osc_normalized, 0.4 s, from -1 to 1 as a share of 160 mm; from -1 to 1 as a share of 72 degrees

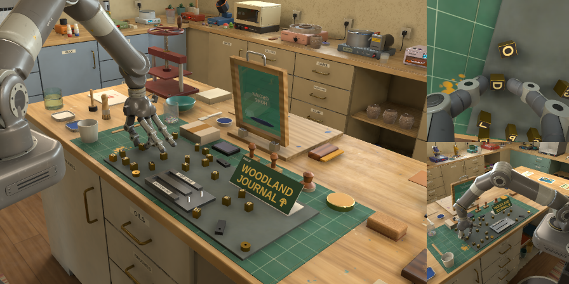R 648 187 41, 0 -5 -100, 3 -100 5, 25, tips 0 -26 176, 30 122 159, 0 23 178, -30 125 157. Base. Camera -332 -832 693, 74 53 -42, 59 -81 2

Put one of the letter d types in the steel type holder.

[0.000, 0.000, 0.000, 0.000, 0.000, 0.000, 0.96, 0.000, 0.011, -0.005, 0.000, 0.000, 0.000, 0.000, -0.019, 0.000, 0.000, 0.000, 0.000, 0.000, 0.000, 0.000]
